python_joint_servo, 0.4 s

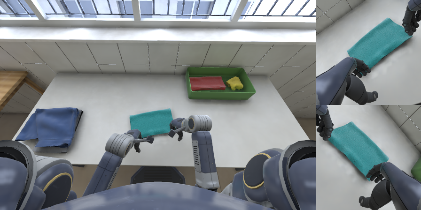R joints 36 -17 -42 119 1 -88 -19, 307 -101 850, -29 -2 -96, 87 41 -27, 52, tips 15 13 124, 21 81 125, 4 80 125, -12 81 121, -28 83 110. L joints -6 -29 -19 128 -14 -79 29, 252 100 851, -26 -13 -96, -96 -8 27, 52, tips 15 -13 125, 21 -81 126, 4 -80 125, -13 -81 121, -27 -83 109. Torso joints 640. Base. Head 0 58. Camera 100 0 1487, 53 0 -85, 0 -100 0
right.servo_j([0.625, -0.298, -0.736, 2.074, 0.014, -1.530, -0.335])
right.gripper.move(0.052)
right.move_thumb(0.015, 0.013, 0.124)
right.move_index(0.021, 0.081, 0.125)
right.move_middle(0.004, 0.080, 0.125)
right.move_ring(-0.012, 0.081, 0.121)
right.move_little(-0.028, 0.083, 0.110)
left.servo_j([-0.108, -0.505, -0.326, 2.230, -0.247, -1.371, 0.503])
left.gripper.move(0.052)
left.move_thumb(0.015, -0.013, 0.125)
left.move_index(0.021, -0.081, 0.126)
left.move_middle(0.004, -0.080, 0.125)
left.move_ring(-0.013, -0.081, 0.121)
left.move_little(-0.027, -0.083, 0.109)
torso.move(0.640)
base.move(0.000, 0.000, 0.000)
head.move(0.000, 1.011)

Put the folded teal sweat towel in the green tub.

right.servo_j([0.608, -0.347, -0.718, 2.075, 0.021, -1.403, -0.364])
right.gripper.move(0.056)
right.move_thumb(0.015, 0.011, 0.124)
right.move_index(0.021, 0.083, 0.125)
right.move_middle(0.004, 0.083, 0.125)
right.move_ring(-0.012, 0.084, 0.121)
right.move_little(-0.028, 0.085, 0.110)
left.servo_j([-0.129, -0.511, -0.316, 2.210, -0.296, -1.260, 0.497])
left.gripper.move(0.057)
left.move_thumb(0.015, -0.011, 0.125)
left.move_index(0.021, -0.083, 0.125)
left.move_middle(0.004, -0.082, 0.125)
left.move_ring(-0.013, -0.083, 0.121)
left.move_little(-0.027, -0.086, 0.109)
